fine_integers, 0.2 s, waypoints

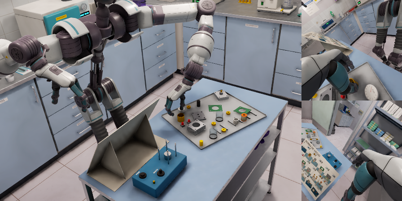R 447 -499 465, -1 1 -100, 94 35 0, 119, tips 21 -14 152, 30 130 154, 6 130 155. L 434 147 70, 0 0 -100, 25 97 0, 53, tips 21 -21 153, 34 -95 155, 9 -95 154. Base. Camera 1390 -997 1075, -60 60 -53, 74 67 -8
44715,-49904,46481,-17860,-25732,-59,11900,2133,-1359,15191,2993,12962,15359,577,13029,15451,43436,14667,7001,4015,31153,55,5312,2139,-2113,15308,3364,-9463,15481,869,-9468,15442,0,0,0

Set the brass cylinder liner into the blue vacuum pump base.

44722,-49887,46470,-17859,-25729,-56,11900,2124,-1353,15192,2996,12954,15362,572,13023,15453,45056,15044,7501,4007,31161,48,5385,2162,-2018,15335,3372,-9487,15483,868,-9492,15448,-3,-14,0
